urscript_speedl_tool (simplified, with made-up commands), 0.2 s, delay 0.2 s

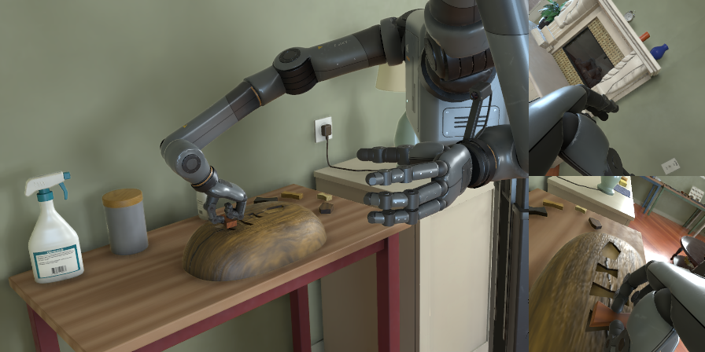R -128 543 1409, -9 98 17, 92 2 40, 3, tips 18 31 108, 25 56 109, 6 45 66, -13 42 59. L 116 228 733, -100 -3 5, 6 -7 100, 96, tips 17 13 122, 29 -106 123, 6 -107 125, -18 -107 121. Base. Camera 649, -2 29 96, 100 7 0

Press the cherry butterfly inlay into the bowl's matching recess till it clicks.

right: speedl(in_tool([-0.002, 0.001, 0.021, 0.00, 0.00, 0.00]), a=5)
right: rq_move(253)
right: set_thumb([0.000, 0.000, 0.000])
right: set_index([0.000, 0.000, 0.000])
right: set_middle([0.000, 0.000, 0.000])
right: set_ring([0.000, 0.000, 0.000])
left: speedl(in_tool([0.000, 0.000, 0.000, 0.00, 0.00, 0.00]), a=5)
left: rq_move(0)
left: set_thumb([0.000, 0.000, 0.000])
left: set_index([0.000, 0.000, 0.000])
left: set_middle([0.000, 0.000, 0.000])
left: set_ring([0.000, 0.000, 0.000])
set_base([0.000, 0.000, 0.00])
